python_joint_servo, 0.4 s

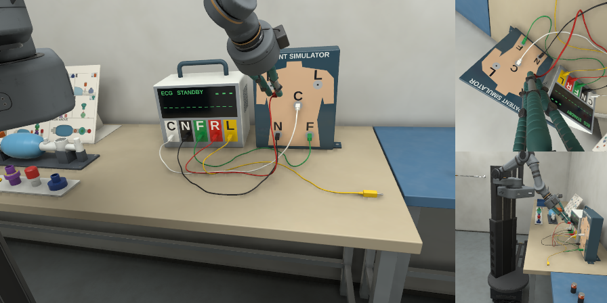R joints 83 -97 53 104 -25 -28 114, 619 42 225, 60 37 -71, -60 -37 -71, 15. Torso joints 911. Base. Camera 128 -581 432, 43 79 -43, 86 -51 -8
arm.servo_j([1.452, -1.692, 0.922, 1.818, -0.435, -0.481, 1.986])
arm.gripper.move(0.015)
torso.move(0.911)
base.move(0.000, 0.000, 0.000)

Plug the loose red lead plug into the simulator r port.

arm.servo_j([1.188, -1.428, 0.958, 1.762, -0.768, -0.562, 2.176])
arm.gripper.move(0.000)
